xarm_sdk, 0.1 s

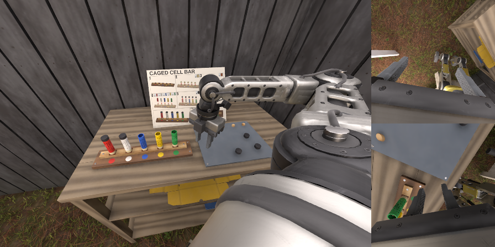R 290 -332 94, 1 0 -100, -100 -4 -1, 38. L 340 331 318, 0 0 -100, 0 -100 0, 110. Base. Head -44 38. Camera 102 -60 436, 57 -54 -62, -69 -72 0
right.set_servo_cartesian([289.7, -332.4, 93.9, -179.7, 0.1, -87.6])
right.set_gripper_position(296)
left.set_servo_cartesian([340.0, 331.0, 318.5, 179.9, 0.0, 0.0])
left.set_gripper_position(850)
base.move(0.0, 0.0, 0.0)
head.move(-43.9, 38.3)

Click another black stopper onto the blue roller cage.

right.set_servo_cartesian([256.8, -374.8, 80.9, -179.9, 0.0, -88.5])
left.set_servo_cartesian([339.9, 331.0, 318.5, 180.0, 0.0, 0.0])
base.move(-0.1, 0.0, 0.0)
head.move(-43.8, 38.3)
